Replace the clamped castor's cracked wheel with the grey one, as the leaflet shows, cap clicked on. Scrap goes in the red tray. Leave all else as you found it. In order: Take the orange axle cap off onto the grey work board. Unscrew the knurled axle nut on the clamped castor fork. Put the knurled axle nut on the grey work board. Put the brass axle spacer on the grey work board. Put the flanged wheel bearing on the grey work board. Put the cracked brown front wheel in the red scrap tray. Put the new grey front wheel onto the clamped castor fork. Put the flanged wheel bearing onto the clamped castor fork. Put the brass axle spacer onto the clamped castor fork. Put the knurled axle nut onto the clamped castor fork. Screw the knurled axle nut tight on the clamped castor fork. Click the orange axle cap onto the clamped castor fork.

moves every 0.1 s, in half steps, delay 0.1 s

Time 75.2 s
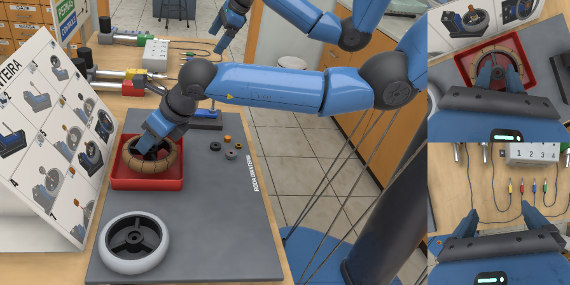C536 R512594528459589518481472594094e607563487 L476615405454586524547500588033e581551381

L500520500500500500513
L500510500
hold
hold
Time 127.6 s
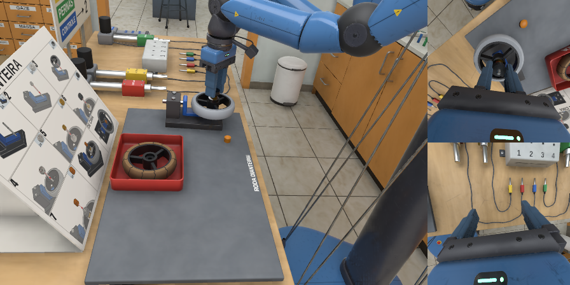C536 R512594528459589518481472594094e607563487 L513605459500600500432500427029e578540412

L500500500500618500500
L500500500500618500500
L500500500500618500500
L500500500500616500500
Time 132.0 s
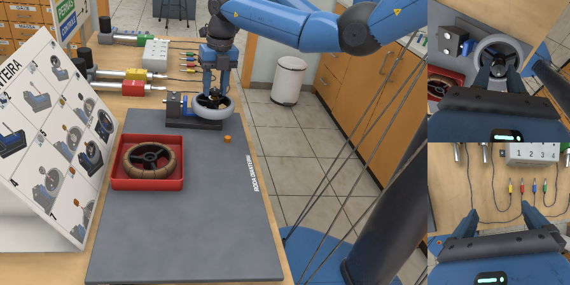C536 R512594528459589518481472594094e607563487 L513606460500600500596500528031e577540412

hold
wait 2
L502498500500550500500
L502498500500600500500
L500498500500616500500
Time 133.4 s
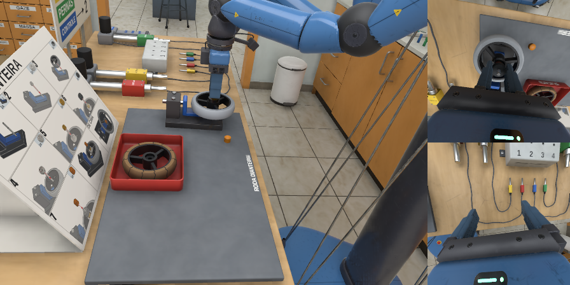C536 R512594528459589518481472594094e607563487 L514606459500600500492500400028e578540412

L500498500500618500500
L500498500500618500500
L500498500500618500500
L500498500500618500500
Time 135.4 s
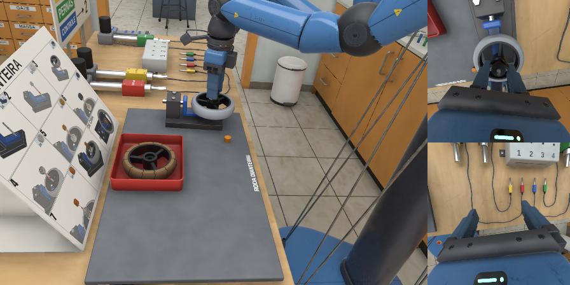C536 R512594528459589518481472594094e607563487 L514606460500600500522500598038e577540412

L500500500500382500500
L502500500500382500500
L502500500500384500500
L500498500500384500500
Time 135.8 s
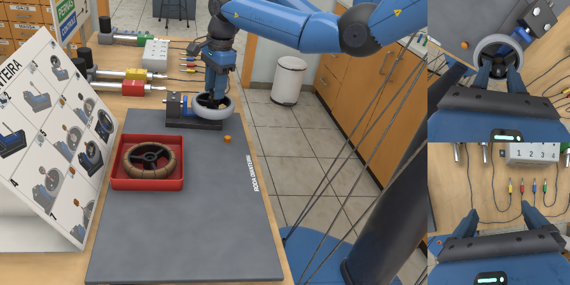C536 R512594528459589518481472594094e607563487 L514606460500600500438500579038e578540412

L500498500500382500500
L500500500500382498500
L500500500500382498500
L500498500500384500500
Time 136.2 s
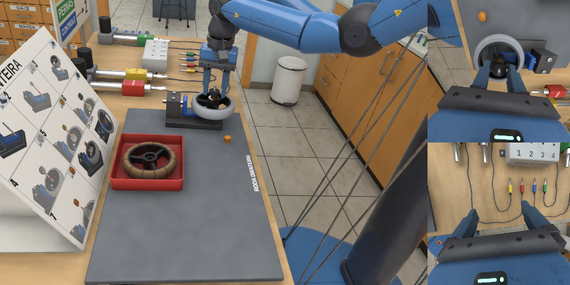C536 R512594528459589518481472594094e607563487 L514606460500600500400500501038e577540412

L502500500500384500500
L502500500500382500500
L500500500500382500500
L500500500500382500500
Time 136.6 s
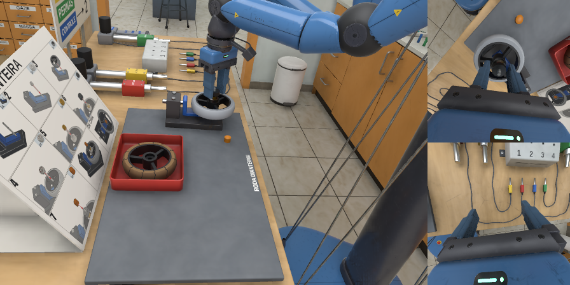C536 R512594528459589518481472594094e607563487 L514606460500600500437500423038e578540412

L500498500500382500500
L500498500500384500500
L500500500500384500500
L500500500500382500500
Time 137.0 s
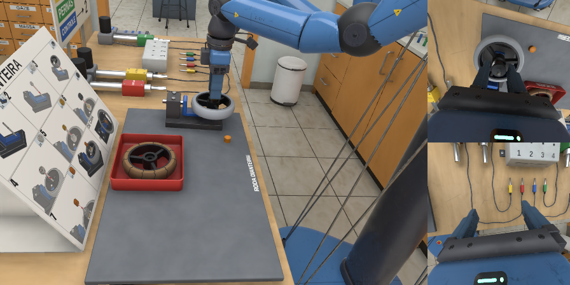C536 R512594528459589518481472594094e607563487 L514606460500600500520500402038e577540412

L500500500500382500500
L500498500500382500500
L500498500500390500462
L500498500500432500500
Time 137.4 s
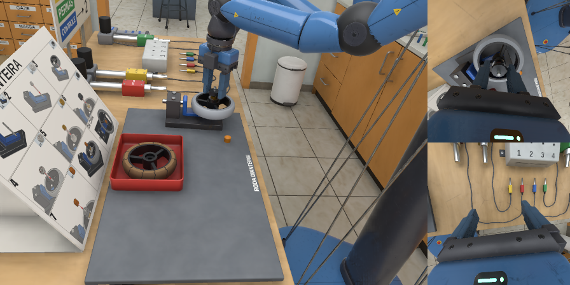C536 R512594528459589518481472594094e607563487 L514606460500600500589500455038e577540412

hold
hold
hold
hold
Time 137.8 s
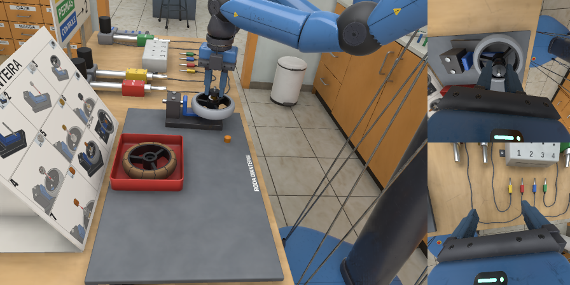C536 R512594528459589518481472594094e607563487 L514606460501600500599499484029e577540412

hold
hold
L500500500500542500500
L500500498500584500500
L500500500500598500500
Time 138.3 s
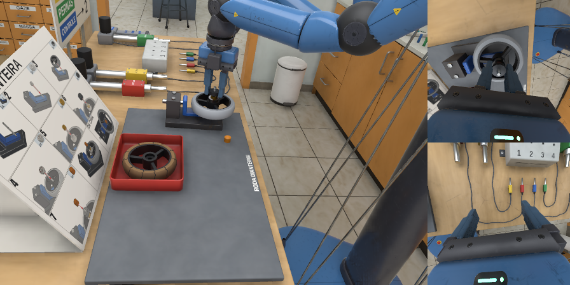C536 R512594528459589518481472594094e607563487 L514606460500600500593499462029e577540412

L500500500500598500500
L500500500500598500500
L500500500500600500500
L500500500500600500500
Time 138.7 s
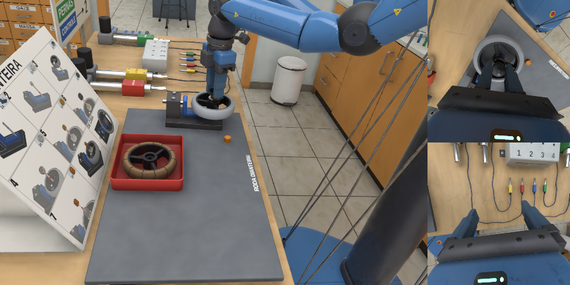C536 R512594528459589518481472594094e607563487 L514606460500600499542499409029e577540412

L500500500500598500500
L500500500502598500500
L500500500500600500500
L500500500500600500500
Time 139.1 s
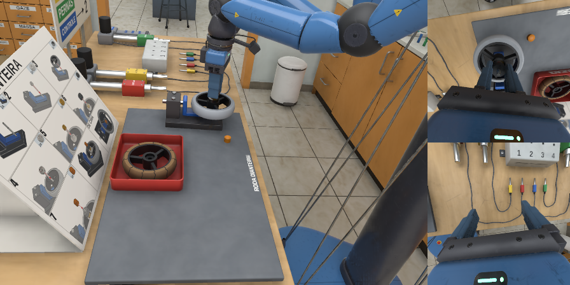C536 R512594528459589518481472594094e607563487 L514606459500600500468500405029e578540412

L500500500500600500500
L500500500500600500500
L500500500500600500500
L500500500500598500500
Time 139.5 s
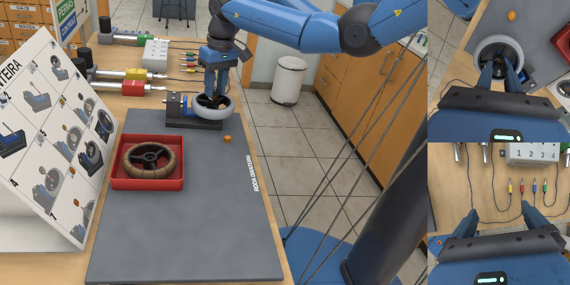C536 R512594528459589518481472594094e607563487 L514606459500600500411500454029e578540412

L500500502500598500500
L500500502500600500500
L500500502500600500500
L500500502500602500500
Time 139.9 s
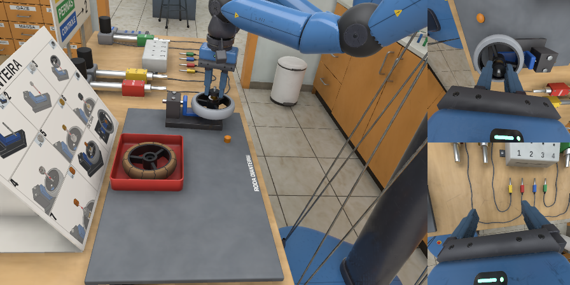C536 R512594528459589518481472594094e607563487 L513606459500600500403500526029e578540412

L500500500500598500500
L500500500500572500500
L500500498500548500500
L500500500500484500500
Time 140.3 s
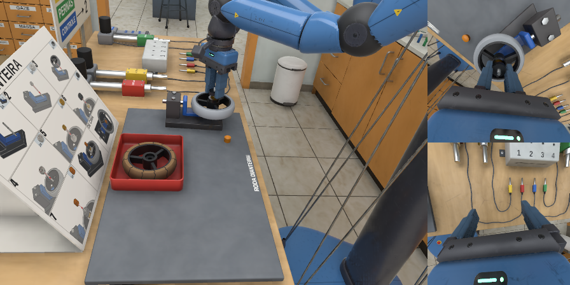C536 R512594528459589518481472594094e607563487 L514606460500600500435500576028e577540412

L500500500500466500500
hold
hold
hold
L500500500500550500500
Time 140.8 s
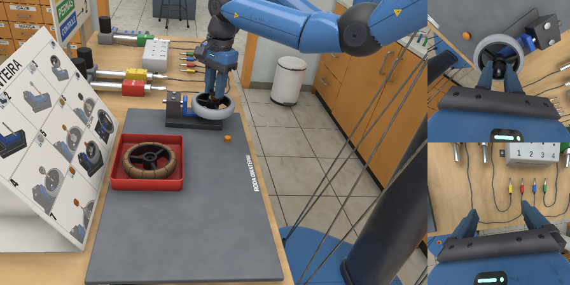C536 R512594528459589518481472594094e607563487 L514606460500600500427500568027e577540412

L500500500500600500500
L500500500500620500500
L500500500500612500512
L500498500500570500500
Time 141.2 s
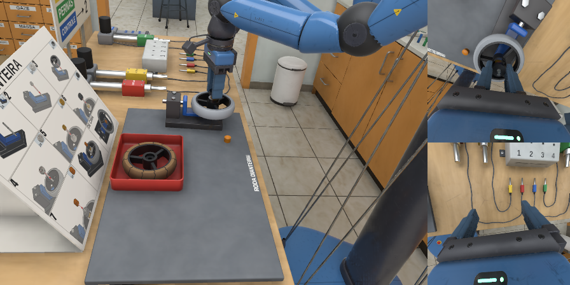C536 R512594528459589518481472594094e607563487 L514606459500600500477500597028e577540412

L500498500500526500500
hold
L502500500
hold
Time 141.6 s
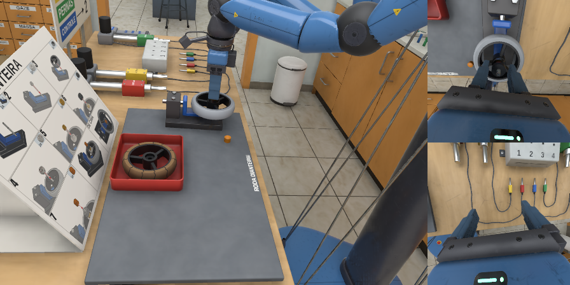C536 R512594528459589518481472594094e607563487 L513606460500600500508500600041e577540412

hold
hold
L500472500
L501448496500500502492
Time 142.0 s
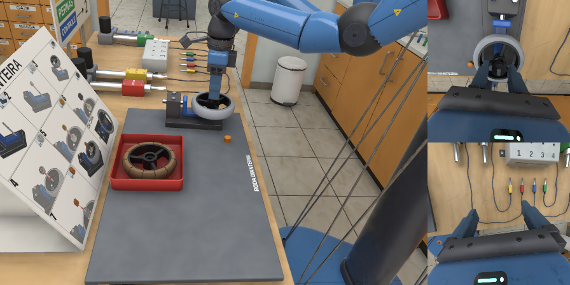C536 R512594528459589518481472594094e607563487 L514605459500600500508500600041e577540412

L511452473503504512500
L524470448505508522500
L534486431505510525500
L537502427506510527500
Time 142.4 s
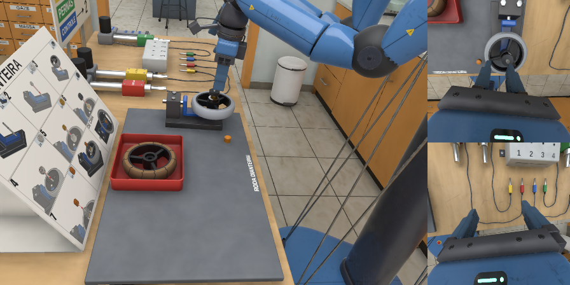C536 R512594528459589518481473594094e607563487 L517596452489599503512498599033e585548406

L532528432504508530500
L523554446504508530500
L513572465504510528500
L506578480502510528500
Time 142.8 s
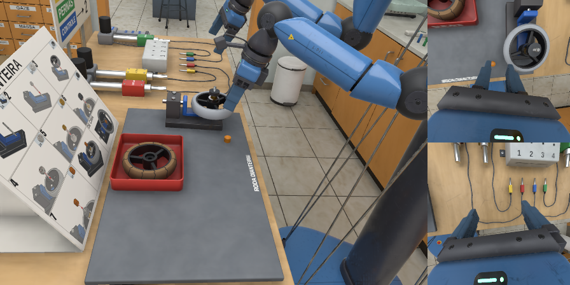C536 R513594527459589518481472594094e607563487 L523604439468594508519498598033e604560391

L502566489501506524500
L499548496502504518500
L498526500502504510500
L502510500
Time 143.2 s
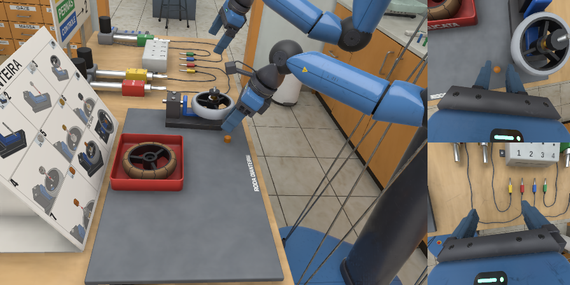C536 R512594528459589518481472594094e607563487 L523617437454588511524500597033e614563384

hold
L500500500
hold
L500510500
L500522500500498500500
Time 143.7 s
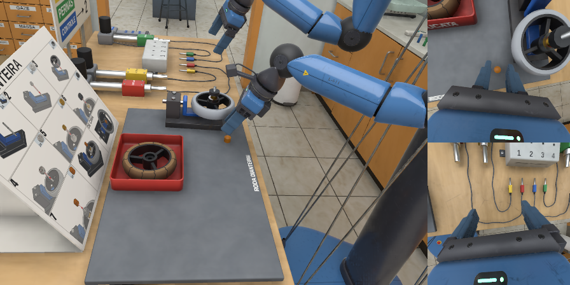C536 R512594528459589518481472594094e607563487 L523617437454588512525500597033e615563384

L498530500
L498530502
L500526500
L502518500
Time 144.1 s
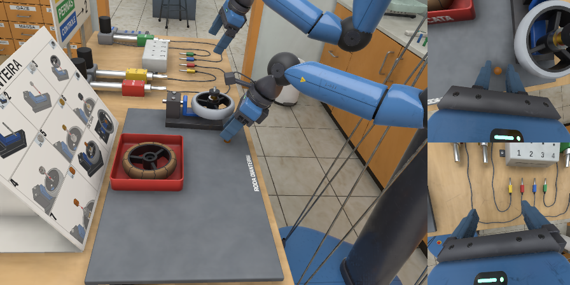C536 R512594528459589518481472594094e607563487 L523623437454588511524500597033e614563384

L502510500
hold
hold
L500500498500500500466
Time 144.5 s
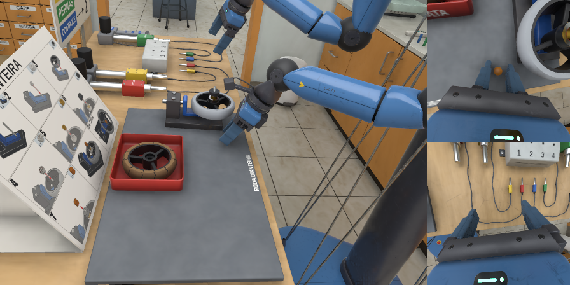C536 R512594528459589518481472594094e607563487 L523626437454588511524500597033e614563384

hold
L500500500
hold
hold
hold
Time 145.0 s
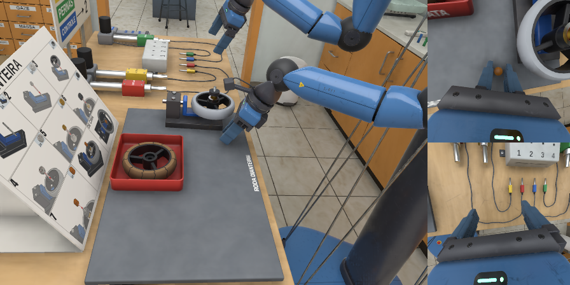C536 R512594528459589518481472594094e607563487 L523626437454588511524500597019e614563384

hold
hold
L500488500
L500472500
L500448502500502500500
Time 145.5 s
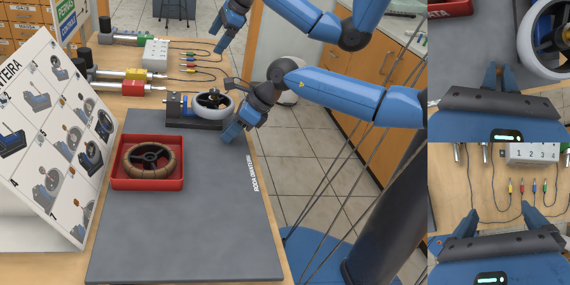C536 R512594528459589518481472594094e607563487 L523625437454588511524500597016e614563384

L499426504500504500500
L496412509500506500500
L492406518500506500500
L483412536500506500500
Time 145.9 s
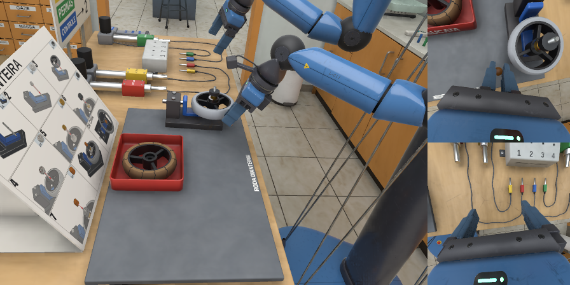C536 R512594528459589518481472594094e607563487 L523610438454588513527500596016e614563384

L473426553500506500500
L464456571500506500500
L460486580500506500500
L468502568
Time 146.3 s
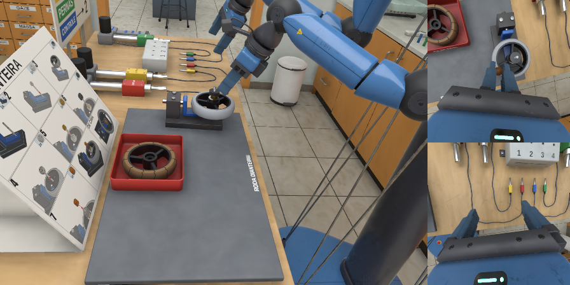C536 R512594528459589518481472594094e607563487 L517595449455588515531500595016e605560392

L479506547500502500500
L491504522
hold
L502500498
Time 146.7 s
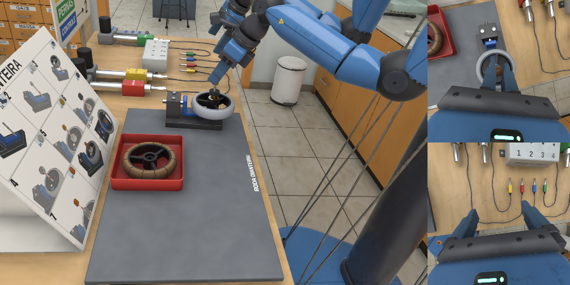C536 R512594528459589518481472594094e607563487 L512596460455588515533500594016e598556400

hold
L500502500
L500506500
L500510500
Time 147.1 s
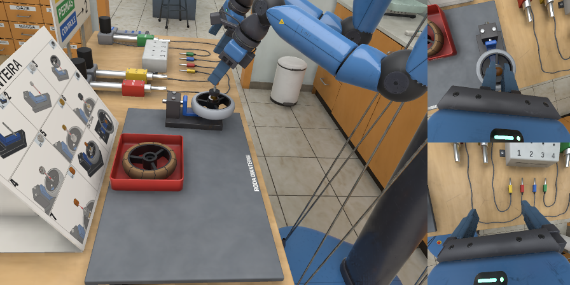C536 R512594528459589518481472594094e607563487 L512596460455588516533500594016e598556400

L502514500
L502514498
hold
hold
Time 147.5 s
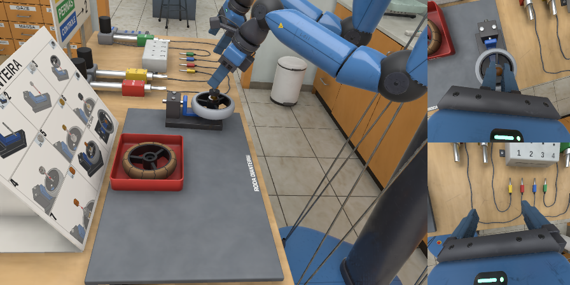C536 R512594528459589518481472594094e607563487 L512599460455588516533500594016e599556399

hold
L500506502
L500512502
L500512500
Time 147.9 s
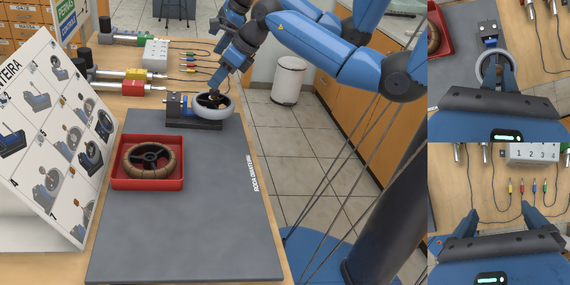C536 R512594528459589518481472594094e607563487 L512599460455588516533500594016e599556399

L502516500
L502518500
L500514500
L500506500
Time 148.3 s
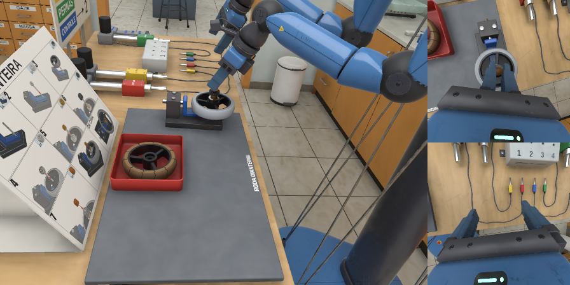C536 R513593527458589518481472594094e607563487 L512600460454587516533500595016e599556399

L502498500
L502496500
hold
hold
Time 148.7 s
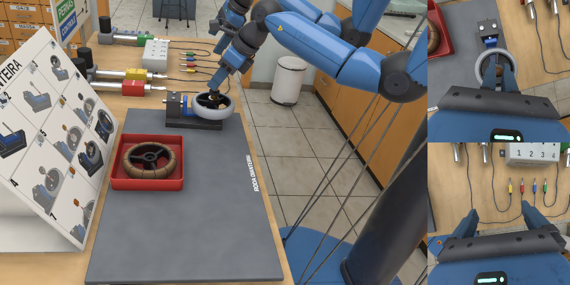C536 R512594528459589518481472594094e607563487 L512600460455588515533500594016e599556399

L500496500500500500528
hold
hold
hold
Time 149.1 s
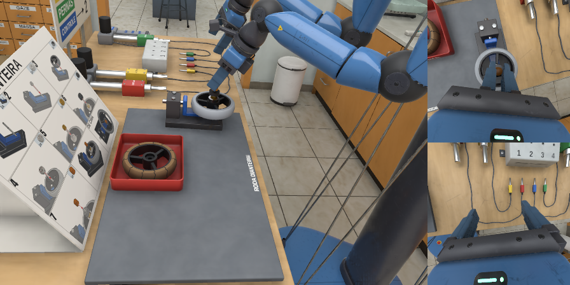C536 R512594528459589518481472594094e607563487 L512600460455588516533500594016e599556399

hold
hold
L502496500
L502476500
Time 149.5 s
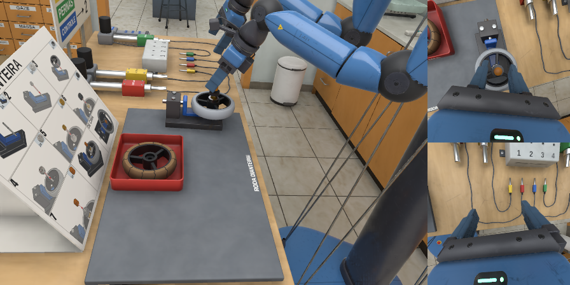C536 R512594528459589518481472594094e607563487 L512599460455588516533500594044e599556399

L507452494
L530440477500500498500
L556442457499500496500
L576454443499500496500
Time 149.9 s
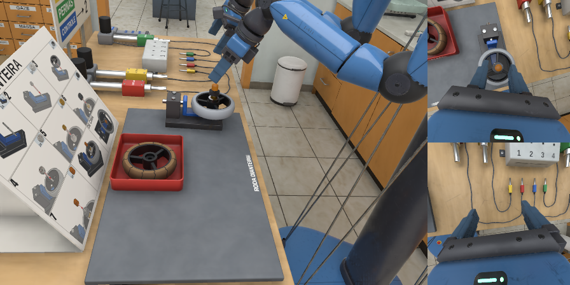C536 R512594528459589518481472594094e607563487 L515590458455588516533500594044e600557398

L583470437497500497500
L571482448
L549488463
L524494480500500498500
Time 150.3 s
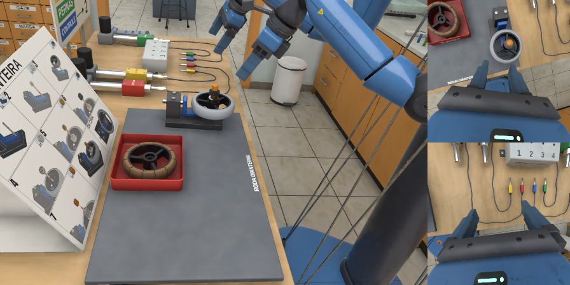C536 R513594528459589518481472594094e607563487 L531583446457589515533500594044e611562389

hold
L500502500
hold
hold
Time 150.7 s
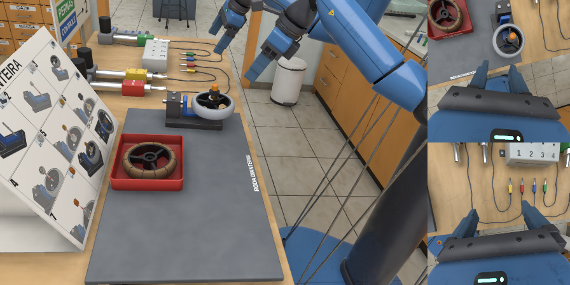C536 R512594528459589518481472594094e607563487 L534582443458589515533500594044e614562387

hold
hold
hold
hold
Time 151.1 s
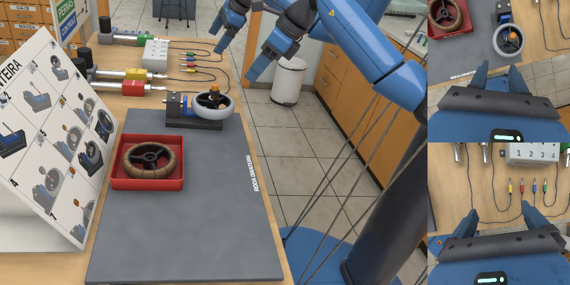C536 R512594528459589518481472594094e607563487 L534582443458589515533500594044e614562387

hold
hold
hold
hold
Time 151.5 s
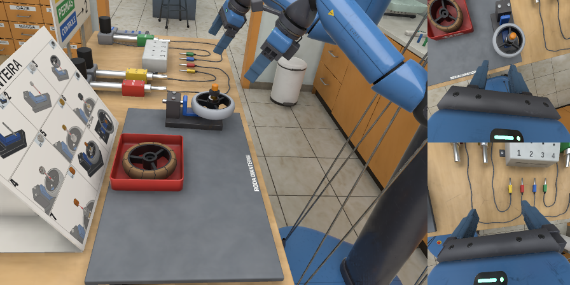C536 R512594528459589518481472594094e607563487 L534582443458589515533500594044e614562387

hold
hold
hold
hold
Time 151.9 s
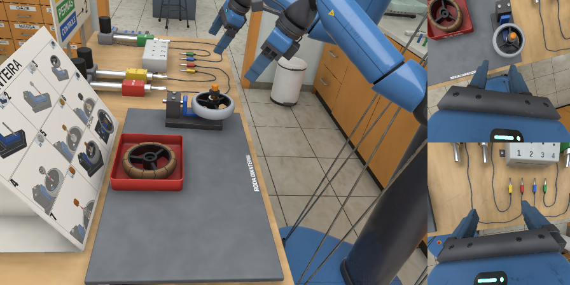C536 R512594528459589518481472594094e607563487 L534582443458589515533500594044e614562387

done
